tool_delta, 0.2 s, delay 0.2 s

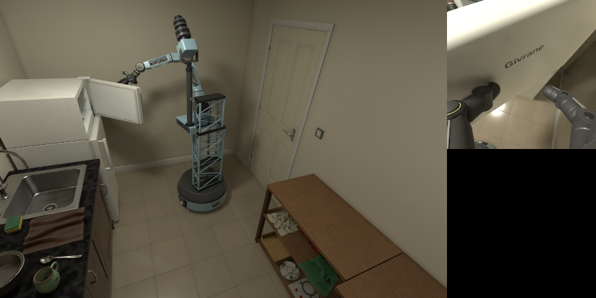R -923 699 2075, -57 71 -42, -60 0 80, 69, tips 0 -47 176, 30 124 157, 0 45 178, -30 125 157. Base. Camera 1261, 4 53 85, 100 -7 0

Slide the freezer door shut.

R556441554493500508505t500495500i500500500m500500500r500500500 B500500500
